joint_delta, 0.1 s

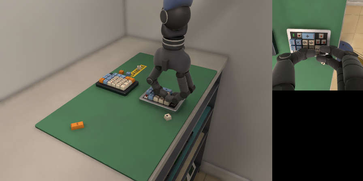R joints 113 28 -127 118 -58 6 -32, 657 -123 38, 0 0 -100, -89 -45 0, 4, tips 0 -16 159, 15 14 161, -15 6 158. Torso joints 695. Base. Camera 194 257 458, 73 -41 -55, -49 -87 -1

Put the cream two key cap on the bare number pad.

R500501500500501498499501t500499500i500501500m500500500 B500500500
